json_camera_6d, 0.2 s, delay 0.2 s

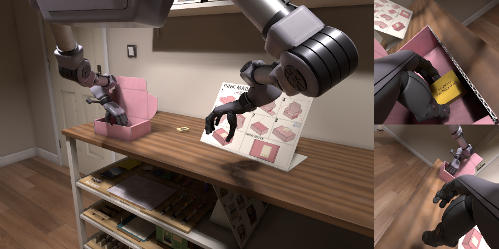R 108 33 861, -19 90 39, -81 -37 45, 58, tips 15 10 124, 24 83 125, 5 83 125, -14 83 122, -36 84 109. L -363 25 1271, -2 96 29, -88 -15 44, 46, tips 15 -14 124, 23 -76 126, 5 -76 126, -13 -75 122, -33 -70 109. Base. Camera 1217, 2 -96 -29
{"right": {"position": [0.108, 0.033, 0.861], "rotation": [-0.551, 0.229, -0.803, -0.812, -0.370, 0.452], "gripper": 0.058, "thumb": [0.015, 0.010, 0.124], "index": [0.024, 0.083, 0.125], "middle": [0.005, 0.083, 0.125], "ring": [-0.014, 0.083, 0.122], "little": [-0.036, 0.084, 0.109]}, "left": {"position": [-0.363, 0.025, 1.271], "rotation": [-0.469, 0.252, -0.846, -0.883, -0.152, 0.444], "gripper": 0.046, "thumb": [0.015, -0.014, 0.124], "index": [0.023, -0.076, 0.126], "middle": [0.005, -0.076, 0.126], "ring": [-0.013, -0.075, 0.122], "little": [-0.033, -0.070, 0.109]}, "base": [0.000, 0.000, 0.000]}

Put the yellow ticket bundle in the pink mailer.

{"right": {"position": [0.108, 0.033, 0.861], "rotation": [-0.551, 0.229, -0.803, -0.812, -0.370, 0.452], "gripper": 0.058, "thumb": [0.015, 0.011, 0.125], "index": [0.023, 0.083, 0.125], "middle": [0.005, 0.083, 0.125], "ring": [-0.014, 0.083, 0.122], "little": [-0.036, 0.084, 0.109]}, "left": {"position": [-0.363, 0.025, 1.271], "rotation": [-0.469, 0.252, -0.846, -0.883, -0.152, 0.444], "gripper": 0.050, "thumb": [0.015, -0.012, 0.124], "index": [0.023, -0.077, 0.126], "middle": [0.005, -0.078, 0.125], "ring": [-0.013, -0.078, 0.122], "little": [-0.033, -0.072, 0.109]}, "base": [0.000, 0.000, 0.000]}
